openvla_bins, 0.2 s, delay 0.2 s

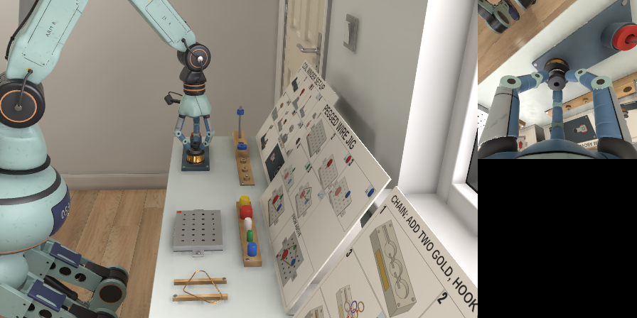R -124 -45 1416, -2 92 40, 87 -19 46, 31, tips 0 -24 146, 20 12 146, -19 12 146. Base. Camera 1357, 2 -92 -40

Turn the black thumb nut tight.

128 128 128 130 52 95 61 128 127 128 129 129 128 125 129 129 128 128 128
